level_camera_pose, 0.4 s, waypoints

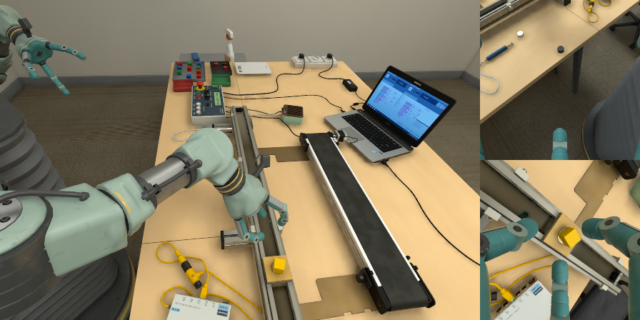R 82 497 324, 54 84 -2, 29 -20 -94, 47, tips 0 -32 147, 27 16 147, -27 16 146. L -527 367 742, 75 48 -46, -30 -38 -88, 142, tips 0 82 147, 71 -41 147, -71 -41 147. Camera 1448, 3 69 73, 100 -4 0
R521624331554584498529480406047t500500500i500500500m500500500 L368592435575548454470462412142t500500500i500500500m500500500

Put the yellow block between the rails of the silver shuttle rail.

R523630319554583489523473407048 L368592436
